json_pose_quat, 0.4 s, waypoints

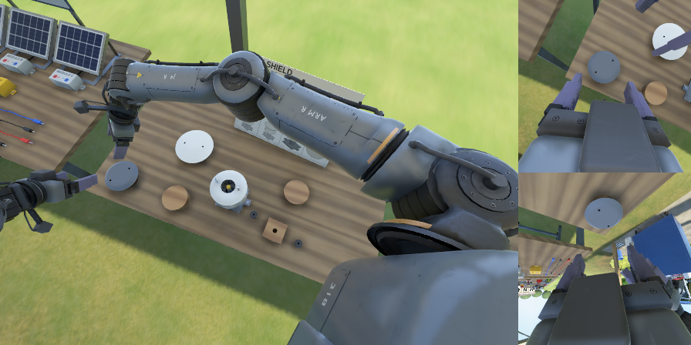R 759 -75 208, 33 50 -80, -86 51 -3, 80. L 759 67 209, 32 -51 -80, -87 -50 -3, 80. Camera 193 -47 805, 22 -32 -92, -82 -58 0
{"right": {"position": [0.759, -0.075, 0.208], "rotation": [0.282, -0.475, 0.821, 0.144], "gripper": 0.080}, "left": {"position": [0.759, 0.067, 0.209], "rotation": [0.146, 0.819, -0.478, 0.280], "gripper": 0.080}}

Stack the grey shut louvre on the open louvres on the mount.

{"right": {"position": [0.758, -0.075, 0.102]}, "left": {"position": [0.759, 0.067, 0.103]}}
